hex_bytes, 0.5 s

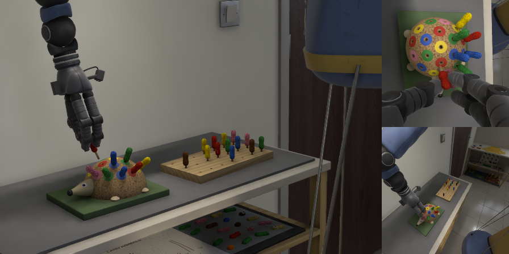R -258 395 1448, 20 98 -10, 52 -19 -83, 8, tips 0 -15 177, 15 13 178, -15 20 178. Base. Camera 1357, -1 25 97, 100 3 0

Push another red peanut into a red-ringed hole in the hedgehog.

8168178657DA84780AFFF800800800800800800800800800800801802
